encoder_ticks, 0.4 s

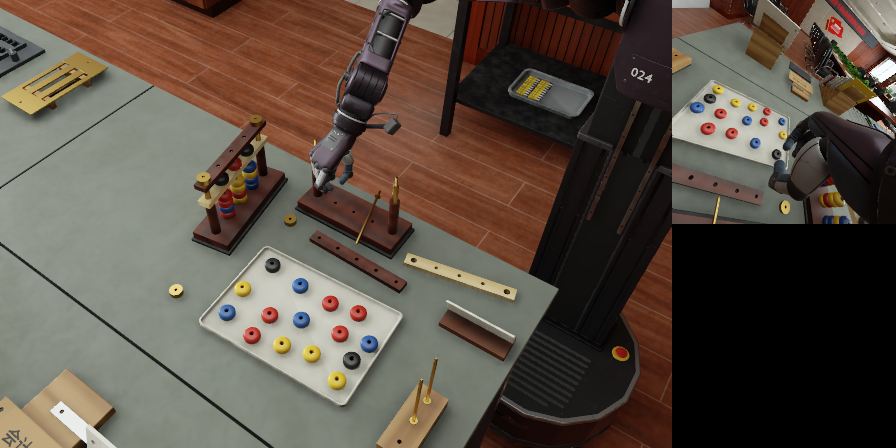R joints 50 80 -72 96 58 -38 46, 477 -416 212, 1 8 -100, 97 -23 -1, 7, tips 15 25 91, 15 54 91, 5 36 62, -8 34 56, -18 33 50. Torso joints 820. Base. Camera 1138 102 1061, -52 -41 -75, -61 79 -1
2621,2958,1227,3143,2703,1616,2572,7,15,25,91,15,54,91,5,36,62,-8,34,56,-18,33,50,820,0,0,2048

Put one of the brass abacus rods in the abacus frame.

2520,3002,1218,3315,2406,1430,3086,7,14,24,90,15,54,91,5,36,62,-8,34,55,-17,33,50,820,0,0,2048
